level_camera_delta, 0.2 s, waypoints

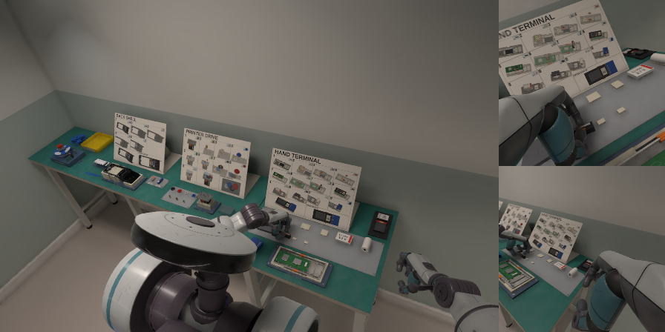R 365 1084 625, -34 92 21, 23 -14 96, 15, tips 24 33 133, 26 83 136, 9 54 92. L -5 1243 973, 18 98 -10, -54 1 -84, 0, tips 24 -42 133, 27 -71 136, 9 -55 85. Base. Camera 1259, -9 64 76, 99 13 0

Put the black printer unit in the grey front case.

R500500500500500500501t500500500i500499500m500500500 L500493500500501500499t501495498i501504498m500500497 B500500500
